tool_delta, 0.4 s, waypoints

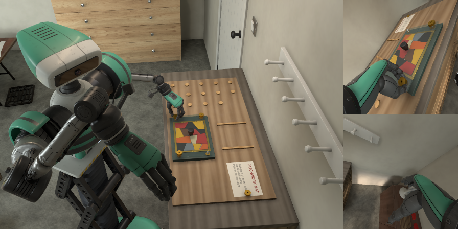R -74 629 496, 0 100 0, 89 0 -45, 96, tips 15 -12 123, 21 106 124, 4 106 125, -13 107 122, -28 104 102. L -25 1257 1418, 2 100 -1, -85 2 52, 19, tips 16 -30 124, 24 -63 125, 6 -65 125, -10 -42 56, -22 -41 52. Base. Camera 1319, -2 66 75, 100 4 0

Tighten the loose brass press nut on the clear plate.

R501500500500500500500 L498500500501504607485t500488497i499505498m500505499r500500500l501501501 B500500500
